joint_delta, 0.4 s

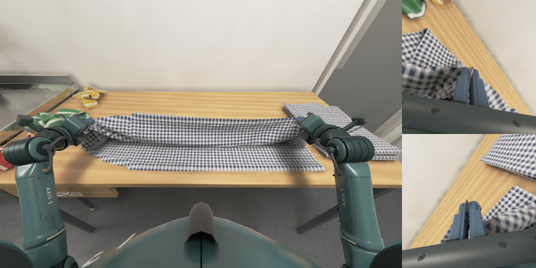R joints 5 23 13 126 -163 62 47, 523 -369 963, 94 -11 -32, -28 -76 -59, 4. L joints 7 17 25 121 -151 64 29, 519 414 960, 94 8 -32, 27 -77 58, 4. Torso joints 346. Base. Head 0 43. Camera 112 0 1279, 73 0 -68, 0 -100 0

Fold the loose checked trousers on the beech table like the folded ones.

R403487529545504454499497 L439479524525517469485498 T502 B500500500
